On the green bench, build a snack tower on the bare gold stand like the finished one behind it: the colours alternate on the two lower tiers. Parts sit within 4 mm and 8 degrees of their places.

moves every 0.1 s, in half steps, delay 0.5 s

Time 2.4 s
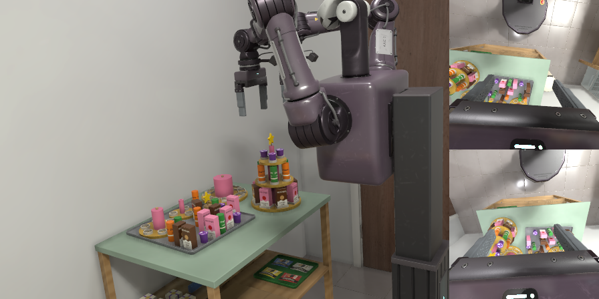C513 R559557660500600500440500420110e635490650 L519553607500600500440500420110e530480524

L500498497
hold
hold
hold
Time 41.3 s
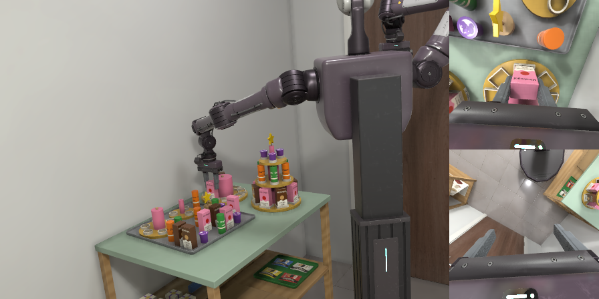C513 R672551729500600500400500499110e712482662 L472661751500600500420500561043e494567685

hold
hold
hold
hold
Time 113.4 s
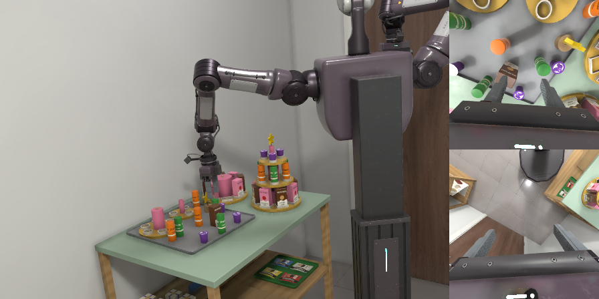C513 R673550729500600500400500499110e712482663 L476650695503600499536500593062e485525646

L505500485501512502500
L503498492
L502498496500502500500
hold
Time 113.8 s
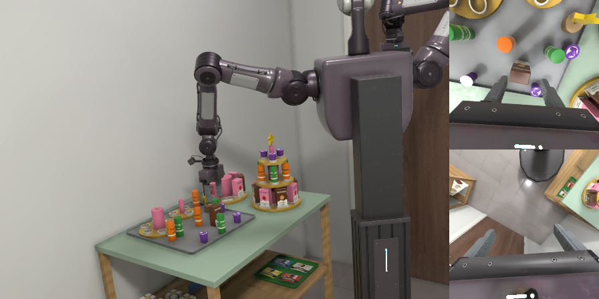C513 R673550729500600500400500499110e712482663 L477651687501600499558500582062e487520645

hold
hold
hold
hold
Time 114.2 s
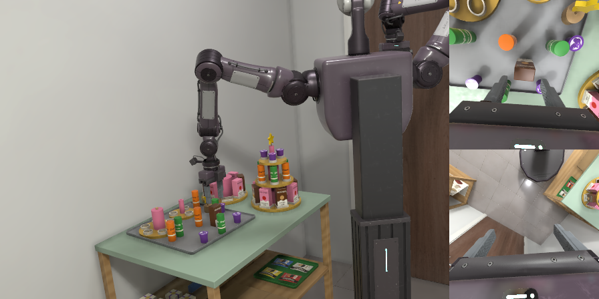C513 R673551729500600500400500499110e712482663 L477651684500600500564500577062e488517645

L502500499
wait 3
L503512497
L503526497
L502536496500502500500
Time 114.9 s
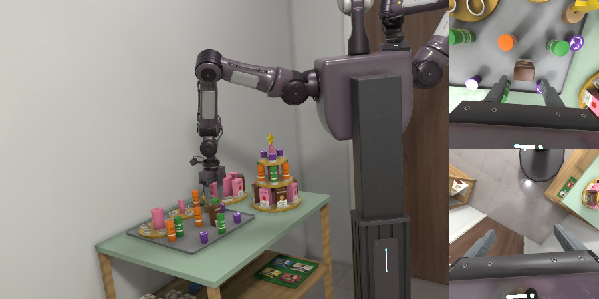C513 R672551729500600500400500499110e712482663 L477651684500600500564500577062e487518645

L500538497
L502530499500502500500
L503518497500502500478
L503508497
hold
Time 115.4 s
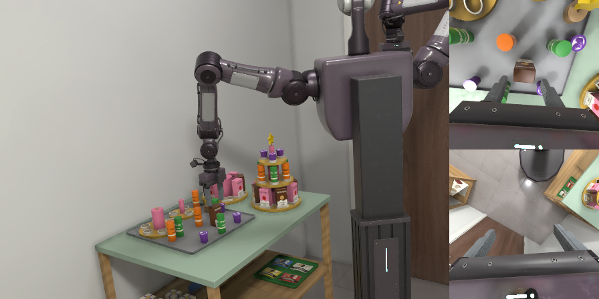C513 R673551729500600500400500499110e712482663 L477654684500600500564500577062e487520646

hold
hold
hold
hold
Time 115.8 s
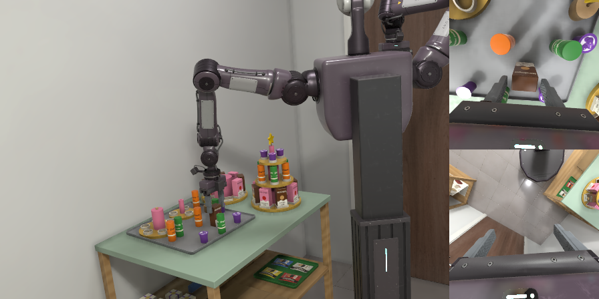C513 R672550729500600500400500499110e712482663 L477661684500600499565500576062e485525648

L502498499501500502496
hold
hold
L502478499
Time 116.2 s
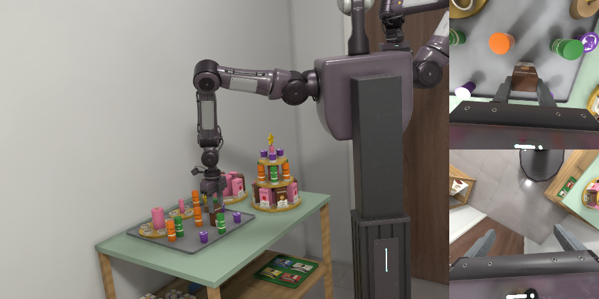C513 R673551729500600500400500499110e712482663 L477662684500600500565500576043e485526648

L502458499
L503456497
L503464497
L502480499
hold
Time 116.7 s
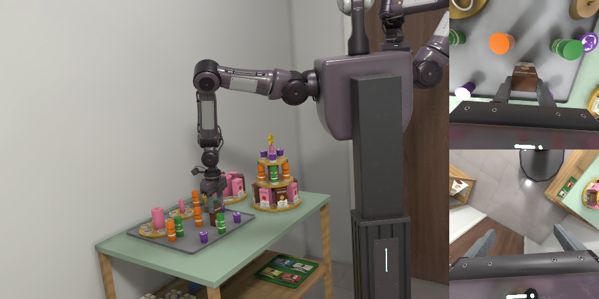C513 R673551729500600500400500499110e712482663 L477662684500600500565500576043e485526648

hold
L500498497
hold
hold
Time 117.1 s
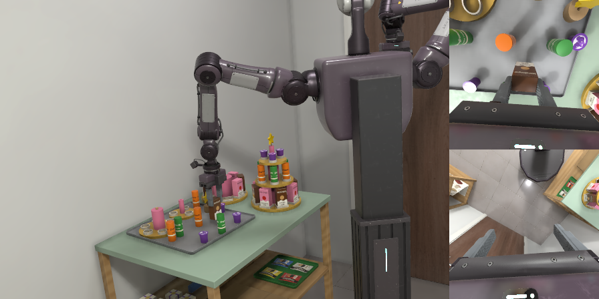C513 R673551729500600500400500499110e712482663 L477653684500600500565500576043e487519646

L505496496
hold
hold
hold
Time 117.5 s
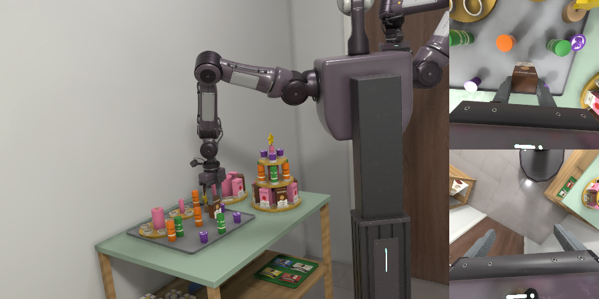C513 R672550729500600500400500499110e712482663 L477653684500600500565500576043e487519645

L503476503500502500500
L504454510500504500500e510478484
L506438532500510500500
L513432555500518500500
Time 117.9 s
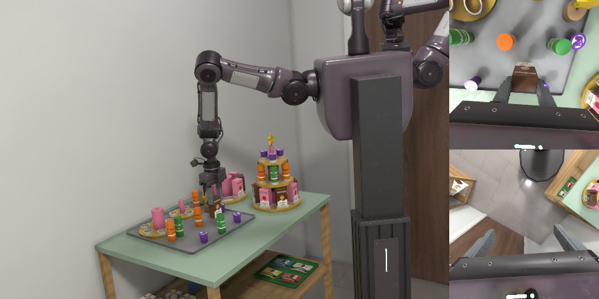C513 R673551729500600500400500499110e712482663 L478653684500600500565500576043e487518645

L515444575500526500500
L515464588500530500500
L516486595500532500500
L516504598500534500500
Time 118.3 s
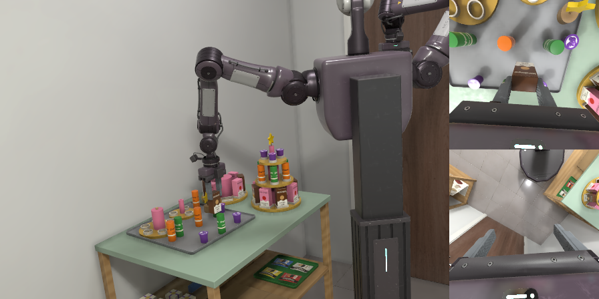C513 R672550729500600500400500499110e712482663 L478646686500600500567500574043e488516644

L519514598500534500500
L518514593501532502500
L514512580501526502500
L512510566500522500500
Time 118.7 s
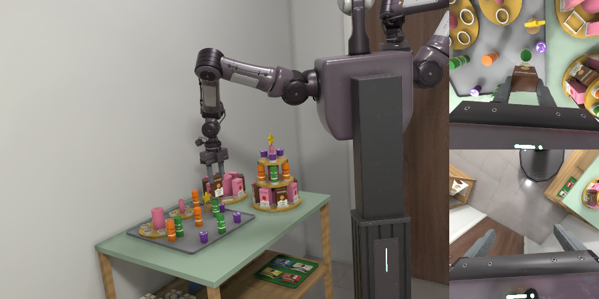C513 R673551729500600500400500499110e712482663 L481636706500600500583500556043e486520648

L514512559500522500500e516586552
L517518565500524500500e520550565
L515526572501524502500e525542574
L512540553501518502500e521528558
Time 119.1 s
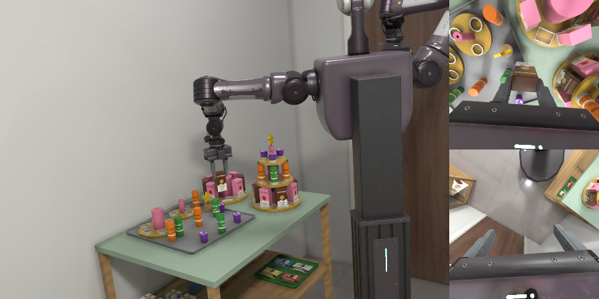C513 R672551729500600500400500499110e712482663 L484640727500600500594500535043e483547657

L506550529501510502500e514512538
L502542509e508508522
L500528497e504504510
L502512496
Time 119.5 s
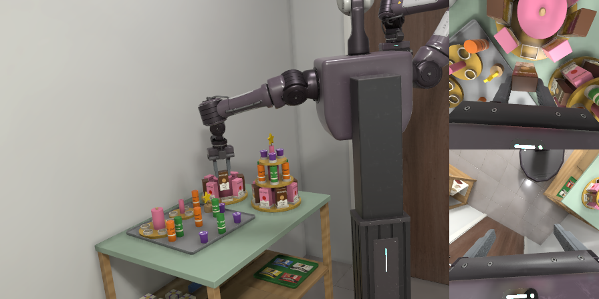C513 R673550729500600500400500499110e712482662 L487645741500600499598500518043e487562670

hold
L502498499
hold
hold
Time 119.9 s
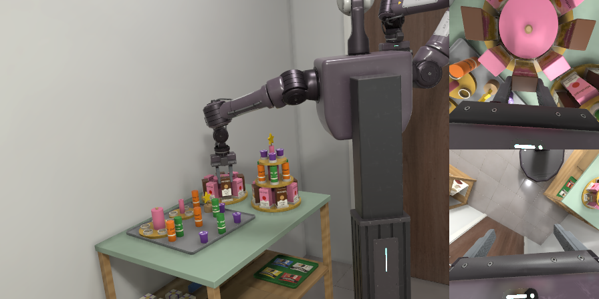C513 R672551729500600500400500499110e712482662 L488654746500600499599500513043e489564675

hold
hold
L503500497
L503504497
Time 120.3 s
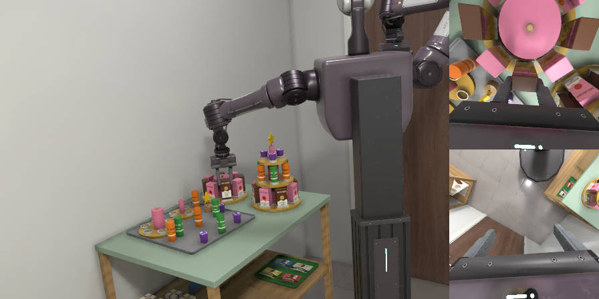C513 R673550729500600500400500499110e712482662 L488655746500600500599500514043e489564676

L503506497
L503506497
L503508497
L502508499
L502506499
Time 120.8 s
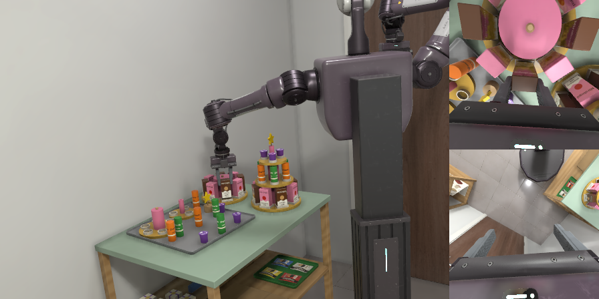C513 R672550729500600500400500499110e712482662 L488655746500600500599500514043e489564676

L500504497
hold
L503498497
hold
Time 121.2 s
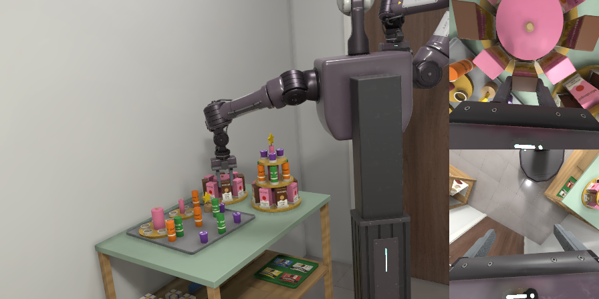C513 R672551729500600500400500499110e712482662 L488657745500600500599500514043e490565676

hold
L503498497500500500510
hold
hold
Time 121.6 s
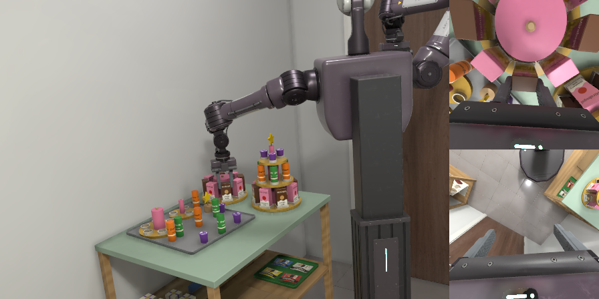C513 R672551729500600500400500499110e712482662 L488659746500600500599500514043e490565676

hold
hold
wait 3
L502472499
L500448497
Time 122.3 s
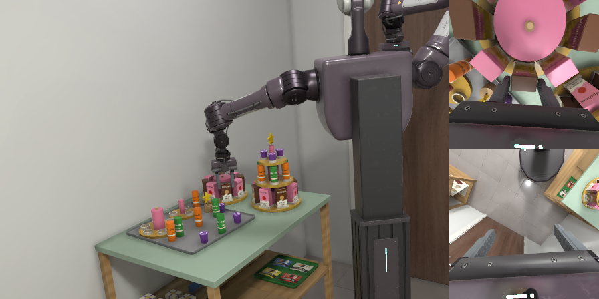C513 R672551729500600500400500499110e712482662 L488659746500600500599500514053e490565676

L499436487500494500500
L500438476499486498500
L496454461499474498500
L492476448499466498519
L492490446497464500500
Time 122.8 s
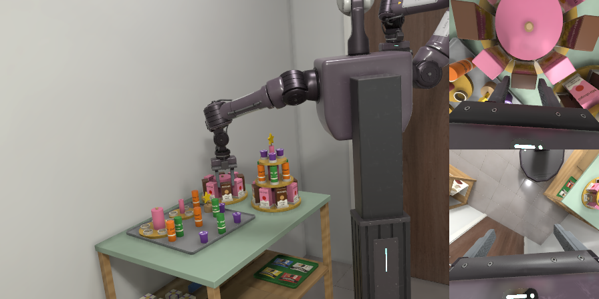C513 R672551729500600500400500499110e712482662 L488654746500600500599500514053e489563675

L491496447497464500500
L489498448497462497500
L488500450497462497500
L486500451499462498500
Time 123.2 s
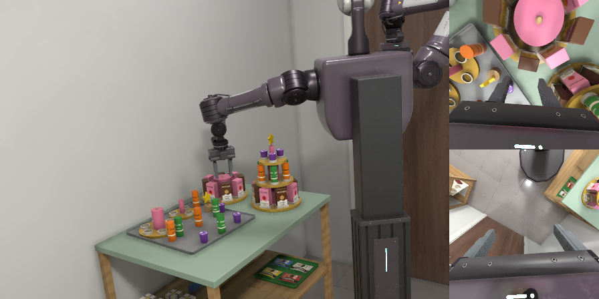C513 R673551729500600500400500499110e712482662 L487644739501600499596500528053e486559670

L485500452499464498500
L483498453499464498500
L485500455497464497500
L482500458497464497500
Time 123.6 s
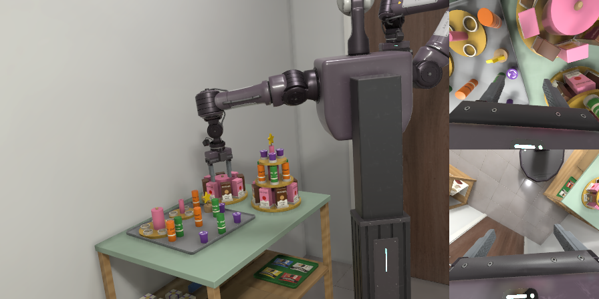C513 R672550729500600500400500499110e712482662 L484644728502600497584499554072e483551661

L482500460499462498500
L479500460499462498500
L479500460499464498500
L477498464500464497500
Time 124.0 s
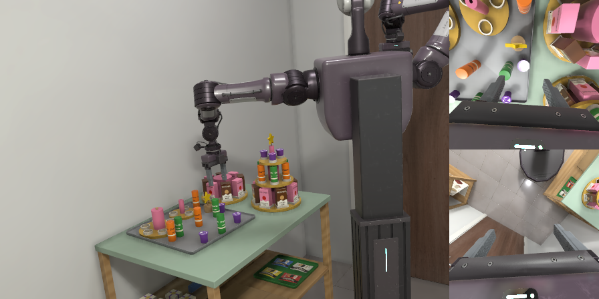C513 R673550729500600500400500499110e712482663 L480644717505600496563500578072e483541653

L475498466500464497500
L474500467500462497500
L472500468500462497500
L471498470500464497500
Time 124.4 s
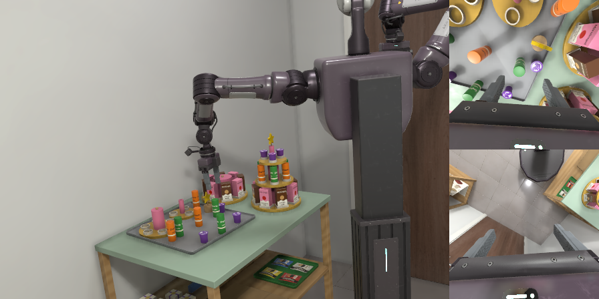C513 R672551729500600500400500499110e712482663 L475645710507600497541500591072e483536650

L471498470500464497500
L471500472500464497500
L468500475500464497500
L466500476500462497500
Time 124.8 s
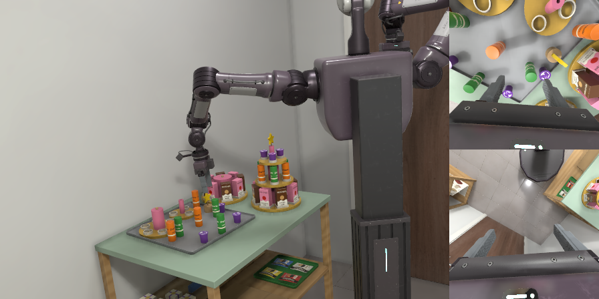C513 R672550729500600500400500499110e712482663 L469645702510599499510500599072e484530646

L466500476502462499500
L463498479502464499500
L462498480502464499500
L460500482500462497500
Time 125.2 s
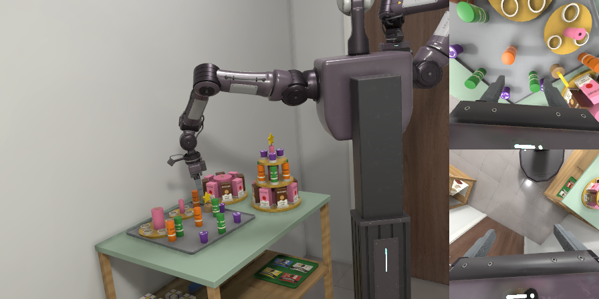C513 R673550729500600500400500499110e712482663 L461645696512599502482500598072e484528644

L460500484502462499500
L460500484502464499500
L458500486503464497500
L454502487502464499500
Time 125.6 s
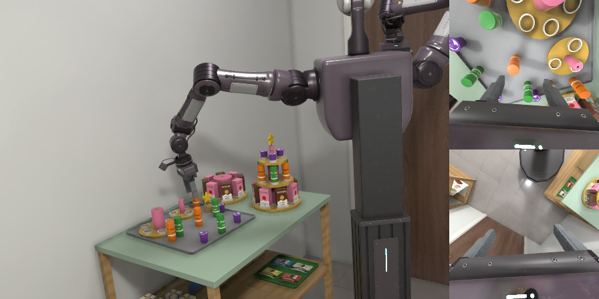C513 R672550729500600500400500499110e712482663 L454646692513599506458500591072e485528643

L454502490502464499500
L452502491503462500500
L452504491503462500500
L451504492503464500500
